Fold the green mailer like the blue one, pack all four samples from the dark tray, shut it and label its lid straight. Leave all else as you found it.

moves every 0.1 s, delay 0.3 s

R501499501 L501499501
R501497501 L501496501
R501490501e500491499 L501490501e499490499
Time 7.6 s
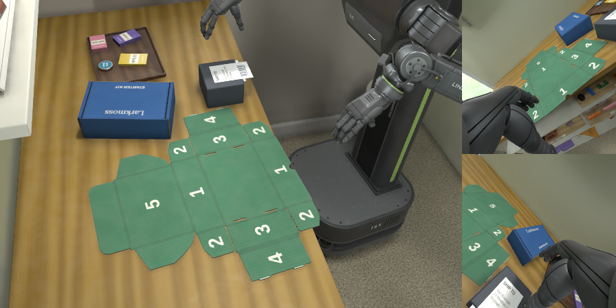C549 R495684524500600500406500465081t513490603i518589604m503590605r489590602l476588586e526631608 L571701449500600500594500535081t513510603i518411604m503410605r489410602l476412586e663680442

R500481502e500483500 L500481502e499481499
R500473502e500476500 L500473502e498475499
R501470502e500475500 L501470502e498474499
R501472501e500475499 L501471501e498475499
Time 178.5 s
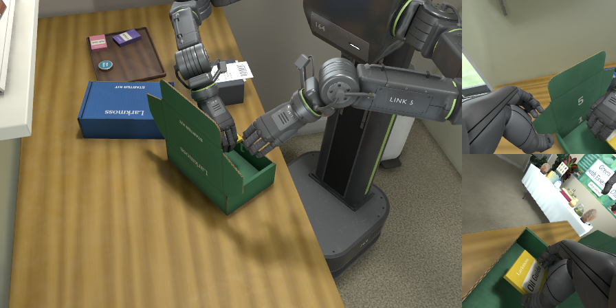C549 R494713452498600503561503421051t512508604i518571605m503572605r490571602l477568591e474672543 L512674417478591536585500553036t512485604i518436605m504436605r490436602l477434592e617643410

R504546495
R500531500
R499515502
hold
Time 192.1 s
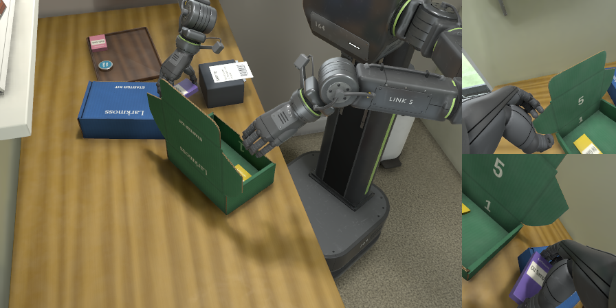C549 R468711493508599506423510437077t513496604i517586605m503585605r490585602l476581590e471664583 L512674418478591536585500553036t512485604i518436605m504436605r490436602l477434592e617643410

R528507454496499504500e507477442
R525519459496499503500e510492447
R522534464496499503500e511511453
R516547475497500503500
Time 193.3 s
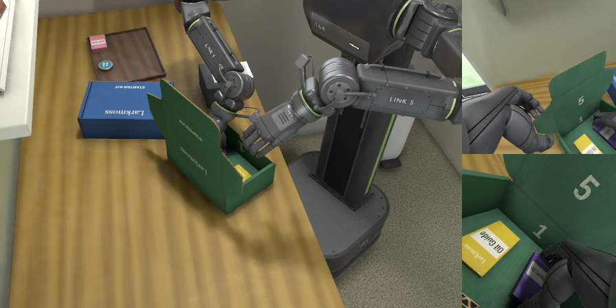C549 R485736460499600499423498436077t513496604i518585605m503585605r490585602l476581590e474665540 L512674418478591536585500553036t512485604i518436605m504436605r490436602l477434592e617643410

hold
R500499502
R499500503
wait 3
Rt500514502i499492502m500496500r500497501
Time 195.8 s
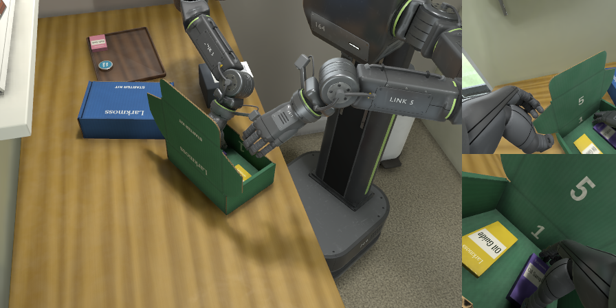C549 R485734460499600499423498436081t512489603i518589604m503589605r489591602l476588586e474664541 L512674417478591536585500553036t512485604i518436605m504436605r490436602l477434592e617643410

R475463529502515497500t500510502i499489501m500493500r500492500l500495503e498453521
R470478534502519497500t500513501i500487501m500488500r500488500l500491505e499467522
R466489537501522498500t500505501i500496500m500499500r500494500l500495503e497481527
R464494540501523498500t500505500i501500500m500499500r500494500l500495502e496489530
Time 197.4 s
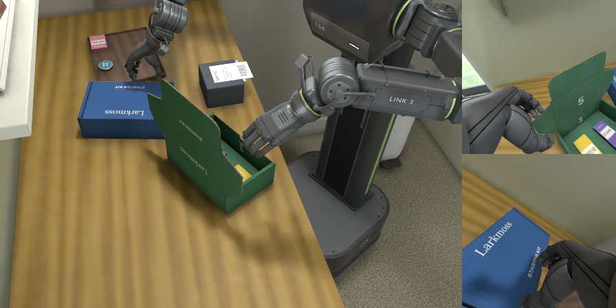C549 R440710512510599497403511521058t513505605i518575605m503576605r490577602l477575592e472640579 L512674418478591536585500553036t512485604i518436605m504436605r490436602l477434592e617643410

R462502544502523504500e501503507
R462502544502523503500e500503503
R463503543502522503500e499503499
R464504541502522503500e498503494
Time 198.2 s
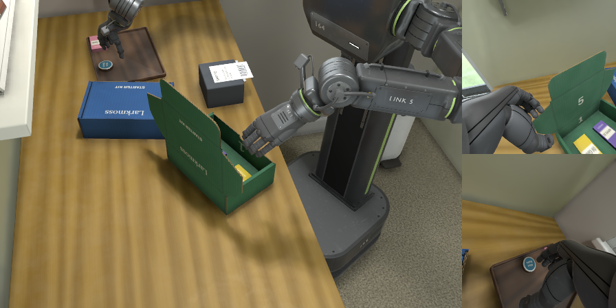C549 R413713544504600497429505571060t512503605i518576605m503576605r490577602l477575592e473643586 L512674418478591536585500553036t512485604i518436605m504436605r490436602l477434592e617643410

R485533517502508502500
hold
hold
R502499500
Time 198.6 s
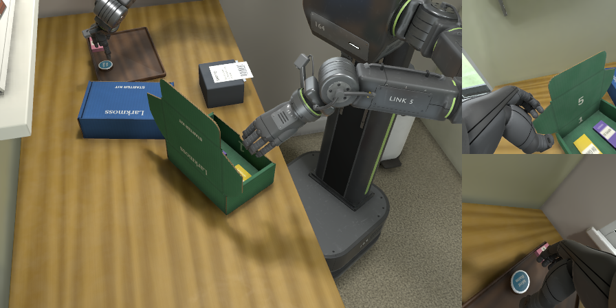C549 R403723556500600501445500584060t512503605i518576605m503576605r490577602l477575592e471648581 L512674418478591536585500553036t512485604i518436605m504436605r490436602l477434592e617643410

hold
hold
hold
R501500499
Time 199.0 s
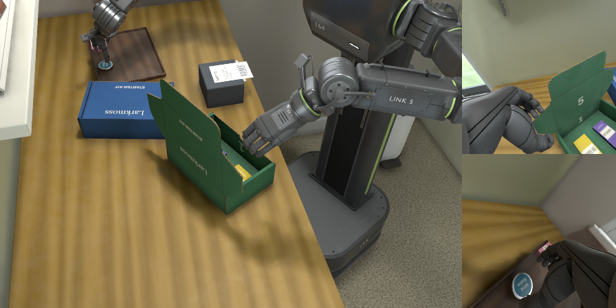C549 R402725557500600501447499584060t512503605i518576605m503576605r490577602l477575592e470651580 L512674418478591536585500553036t512485604i518436605m504436605r490436602l477434592e617643410

hold
R502499499
hold
hold
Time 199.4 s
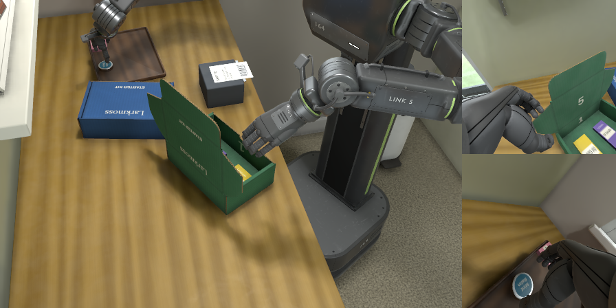C549 R402725556500600501446499584060t512503605i518576605m503576605r490577602l477575592e470651580 L512674418478591536585500553036t512485604i518436605m504436605r490436602l477434592e617643410

hold
R501514501
R501528501
R501532501
R501524500
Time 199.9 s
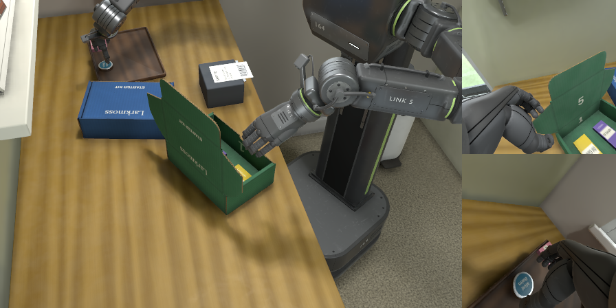C549 R402725556499600501446499584060t512503605i518576605m503576605r490577602l477575592e470651579 L512674418478591536585500553036t512485604i518436605m504436605r490436602l477434592e617643410

R502513501
hold
hold
Rt500501500i500497500m500497500r500497500l500498500
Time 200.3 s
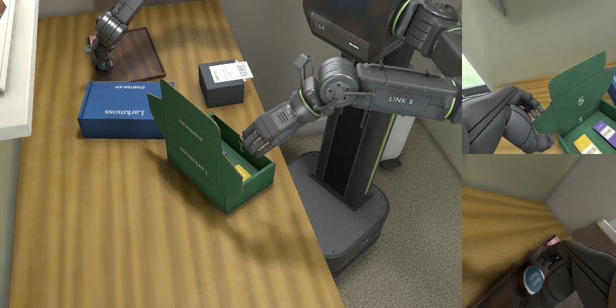C549 R402734556500600501446499584060t512503605i518576605m503576605r490577602l477575592e470656576 L512674418478591536585500553036t512485604i518436605m504436605r490436602l477434592e617643410

Rt499504500i500495500m500495500r500495500l500496500
Ri500495500r500495500l500496500
Ri500495500m500495500r500495500l499499499
Rt500504500i500495500m500495500r500495500l499502499
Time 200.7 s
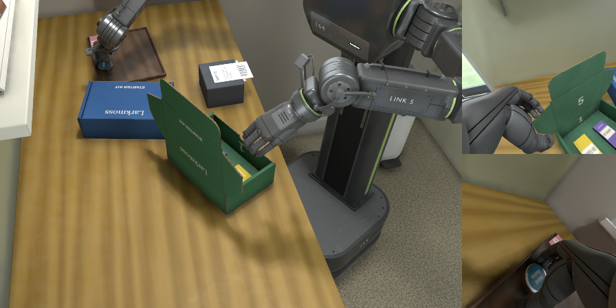C549 R402736556499600501446499584060t513503605i518576605m503576605r490577602l477575592e470657576 L512674418478591536585500553036t512485604i518436605m504436605r490436602l477434592e617643410

Ri500495500m500495500r500495500l499503498
Rt500504500i500495500m500495500r500495500l499508498
Rt500504500i500495500m500495500r500495500
Rt500504500i500495500m500495500r500495500
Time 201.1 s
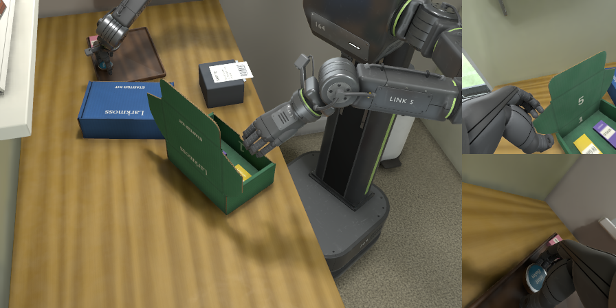C549 R402736556499600501446499584053t513504605i518569605m504570605r490570602l478568593e470657576 L512674418478591536585500553036t512485604i518436605m504436605r490436602l477434592e617643410

Rt500505500i500495500m500495500r500495500
Rt500505500i500495500m500495500r500495500
Rt500505500i500495500m500495500r500495500
Rt500501500i500494500m500495500r500495500
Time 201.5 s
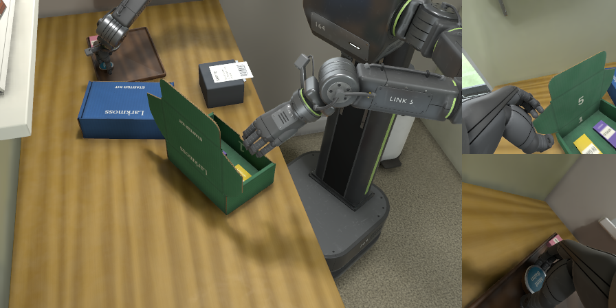C549 R402736556499600501446499584046t513506605i518564605m504566605r490565602l477574592e470657576 L512674418478591536585500553036t512485604i518436605m504436605r490436602l477434592e617643410

Ri500499500m500499500r500495500
Rt500507499i500497499m500499499r500497500
Rt501514499i500495498m500498499l500499500
R501499500t501518498i500492498m500497499
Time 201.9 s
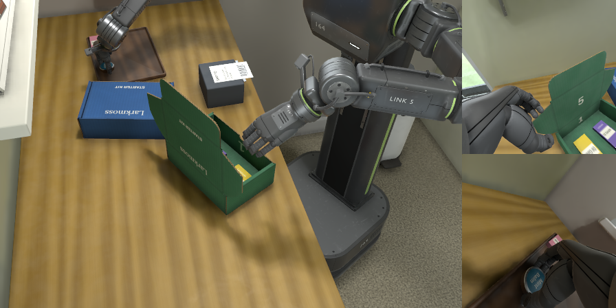C549 R402736556499600501446499584040t513507605i518560606m504561606r490558602l477576591e470657576 L512674418478591536585500553036t512485604i518436605m504436605r490436602l477434592e617643410

R501494500m500496499
R501486501t501517498i499491498m500494498r500498500l500499500
R501471501t501513499m500494499
R501461501t500511499i499493499
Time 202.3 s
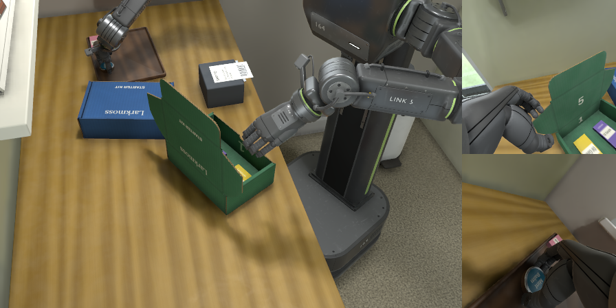C549 R402736556499600501446499584039t513509604i518560605m503561605r490555602l477575592e470657576 L512674418478591536585500553036t512485604i518436605m504436605r490436602l477434592e617643410

R501468500m500495499l500499500
R501483500t500514499i500492499
R501495500
Rr500498499l500499500
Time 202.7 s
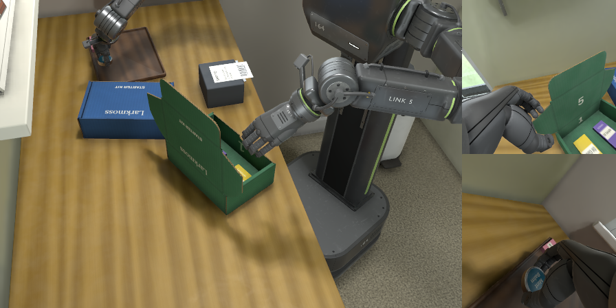C549 R402728556499600501446499584038t513509604i517559605m503560605r490554602l477574592e470653580 L512674418478591536585500553036t512485604i518436605m504436605r490436602l477434592e617643410

hold
hold
Rr500499500l500499500
R502499501
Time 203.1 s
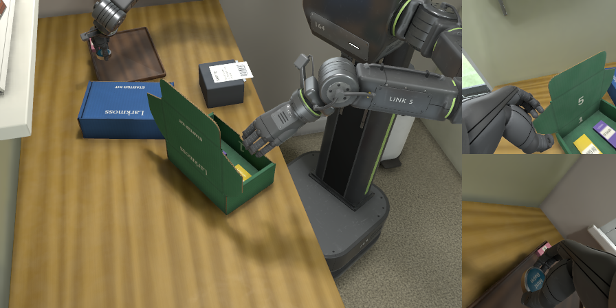C549 R402724556499600501446499584038t513509605i518559606m503560606r490554602l477573592e470651581 L512674418478591536585500553036t512485604i518436605m504436605r490436602l477434592e617643410

R502499501
Re499498496
hold
hold
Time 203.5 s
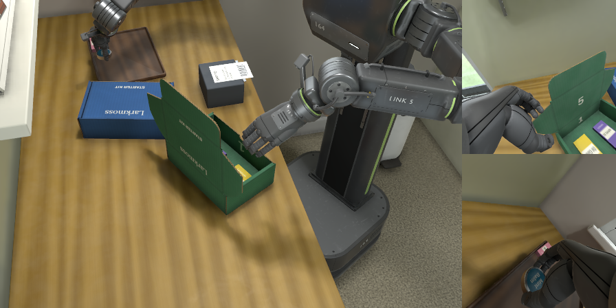C549 R402724556499600501446499584038t513509605i518559606m503560606r489553602l477571592e470651581 L512674418478591536585500553036t512485604i518436605m504436605r490436602l477434592e617643410

hold
hold
R510481490499497499500
R520466479497493498500e504479509
R529465470497489498500e505475509
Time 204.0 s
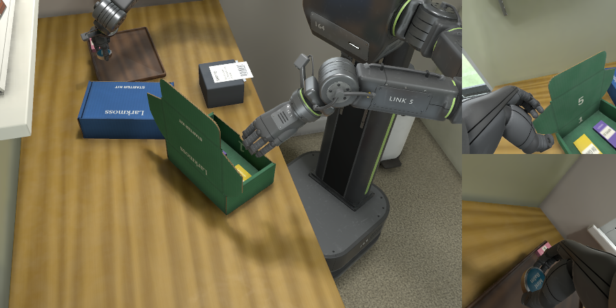C549 R402724557500600501446499584038t513509605i518559606m503560606r489553602l477571592e470651580 L512674418478591536585500553036t512485604i518436605m504436605r490436602l477434592e617643410

R533476467497487497500t500516498i499491498m501494498l500499500e504478503
R536486463498485497500t500517498e502485498
R537492459498484496500e501490495
R539495457498483496500e500491491
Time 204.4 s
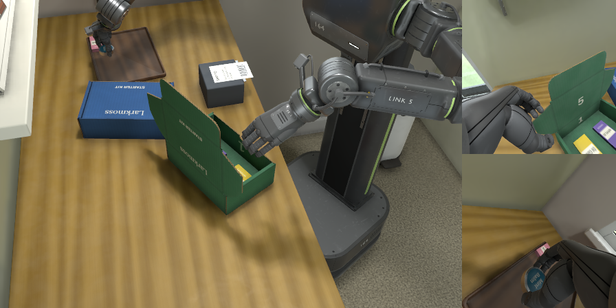C549 R407715550501600498440502580038t513509605i518559606m503560606r489553602l477571592e472645583 L512674418478591536585500553036t512485604i518436605m504436605r490436602l477434592e617643410

R541496456498482496500l500499500e499493488
R543497454498482497500e499492484
R544497453498483497500e499492480
R544498453498483497500e499492476
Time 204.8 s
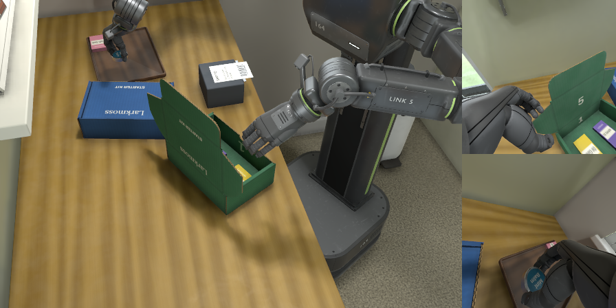C549 R420712535505600497426506567038t513509605i517559606m504560605r489553602l477570592e472640583 L512674418478591536585500553036t512485604i518436605m504436605r490436602l477434592e617643410

R543498453498483496500e500489471
R543498453498483496500e502486467
R543498453498483497500e503487465
R543499453498483497500e503492465
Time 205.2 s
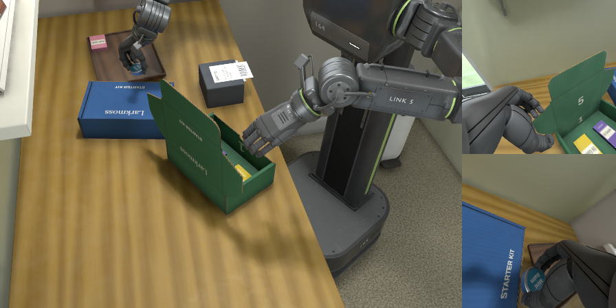C549 R435711518509600496413510549038t513509605i517559606m504560605r489553602l477569592e472637576 L512674418478591536585500553036t512485604i518436605m504436605r490436602l477434592e617643410

R543499454498483497500e504495464
R543500454498483499500
R544500454499482502500
R544500454499482503500
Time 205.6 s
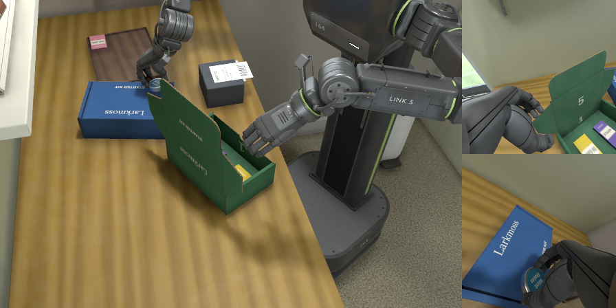C549 R450710500513599497405514529038t513509605i517559606m504560605r489553602l477569592e473632564 L512674418478591536585500553036t512485604i518436605m504436605r490436602l477434592e617643410

R544501454499483503500e513499455
R543501454499483504500e516499454
R543502454499483504500e520497453
R543502455499483504500e522499455
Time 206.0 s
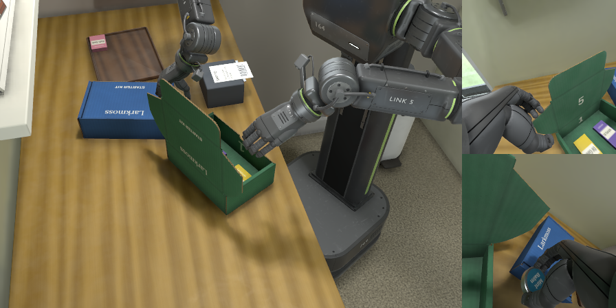C549 R463711485513599499401513510038t513509605i517559606m504560605r489553602l477569592e475632550 L512674418478591536585500553036t512485604i518436605m504436605r490436602l477434592e617643410

R541503456499483504500e523502458
R540504458499483504500e523506461
R537507460499483504500e522509465
R534517464498485504500e521517466
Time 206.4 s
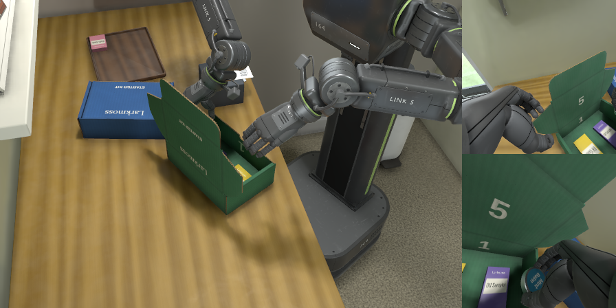C549 R480711465508600501401508486038t513509605i517559606m504560605r489553602l477569592e481630533 L512674417478591536585500553036t512485604i518436605m504436605r490436602l477434592e617643410

R531529468497487504500e521524467
R523543477497491503500e517533471
R515549485498495502500e507546481
R506542494e499546491
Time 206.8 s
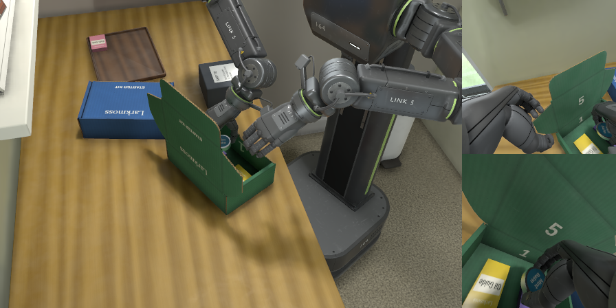C549 R494715449502600502406503466038t513509605i517559606m504560605r489553602l477569592e489633519 L512674417478591536585500553036t512485604i518436605m504436605r490436602l477434592e617643410

R501529499e497533498
R499515502499500501500e499517499
hold
hold
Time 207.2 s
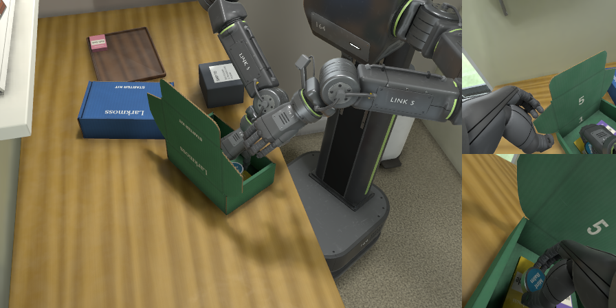C549 R500731441499600500409499458038t513509605i517559606m504560605r489553602l477569592e493647510 L512674417478591536585500553036t512485604i518436605m504436605r490436602l477434592e617643410

hold
hold
Rt499513499i500493499m500496499
Rt500504500i500498500m500499500r500499500
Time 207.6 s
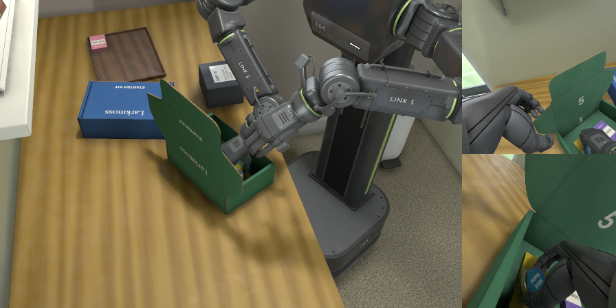C549 R500734442498600500409498458038t513509605i517559606m504560605r489553602l477569592e493651510 L512674417478591536585500553036t512485604i518436605m504436605r490436602l477434592e617643410

Rt500499500i500501500m500501500r500501500l500501500
Rt500499500i500502500m500501500r500502500l500502500
Rt500498500i500502500m500502500r500503500l500503500
Rt500498500i500503500m500503500r500503500
Rt500495500i500508500m500507500r500507500l500503500
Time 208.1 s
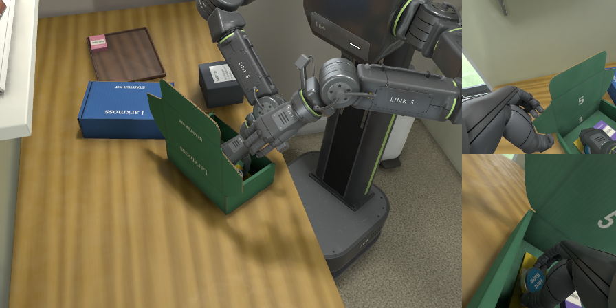C549 R500734442498600500409498458040t513508605i517560606m504561606r489553602l477569592e493651510 L512674417478591536585500553036t512485604i518436605m504436605r490436602l477434592e617643410

Rt500491500i500516499m500511500r500511500l500505499
Rt500491499i500516498r500516500l500503500
Ri500508499m500507499l501500500
R500499502t500500499i500499500r500508500l500499500
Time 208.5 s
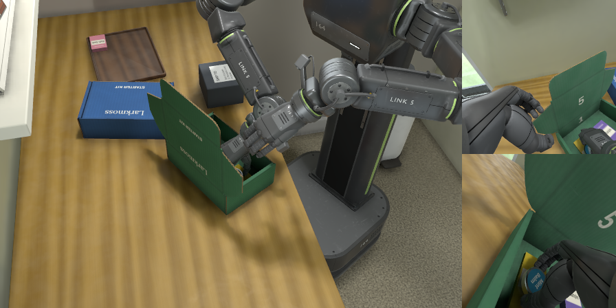C549 R500734442498600500409498458045t513506605i518563606m504564606r489557602l477573592e493651510 L512674417478591536585500553036t512485604i518436605m504436605r490436602l477434592e617643410

R500495501t500506500m500501500
R499487502t500506501i500496501m500499500l499501500
R497470505500500499500t500511501i500494500m500497500
R493455511501500498500t500503500i500499500m500499500
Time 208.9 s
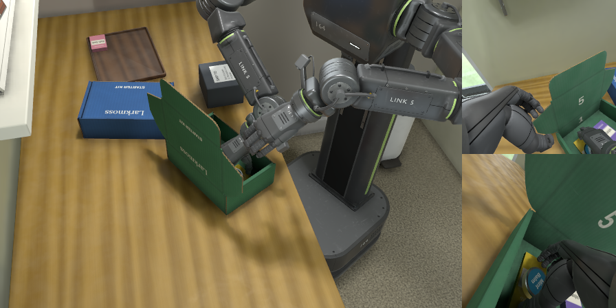C549 R500734442498600500409498458065t513498604i518576605m504574605r489573602l477575592e493651510 L512674417478591536585500553036t512485604i518436605m504436605r490436602l477434592e617643410

R484449521501500497500i500501500e482465527
R475455532502501496500t500496500i500505500m500503500r500503500l500502499e477466537
R470469540502501495500t500494500i500507500m500506500r500505500l500504498e474475543
R466483544502502496500r500505500e474485545
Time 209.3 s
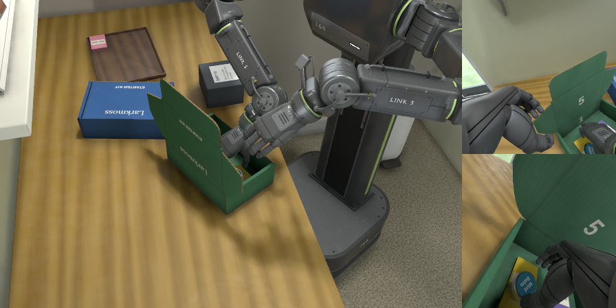C549 R499725443499600500409499458052t513507605i517570605m504572605r489574602l476576591e490646514 L512674417478590536585500553036t512485604i518436605m504436605r490436602l477434592e617643410

R464492546502502496500e475493547
R463496548502502497500t500498500e477495550
R462496550502502497500e480496553
R461497551502502497500e483498555
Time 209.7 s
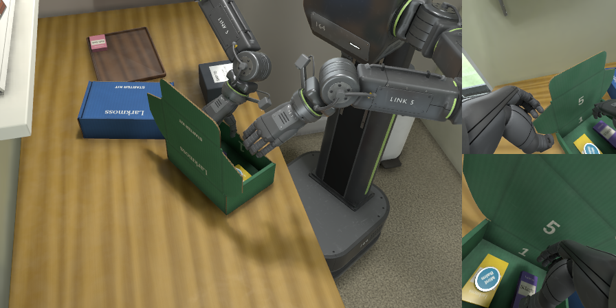C549 R489713456504600501409504459063t513502605i518578605m504577605r489578602l477576591e482635529 L512674418478591536585500553036t512485604i518436605m504436605r490436602l477434592e617643410

R460497551502502497500e486500557
R460498552502502497500e490502557
R460498552502501497500e493506558
R460498552502501497500e495515560
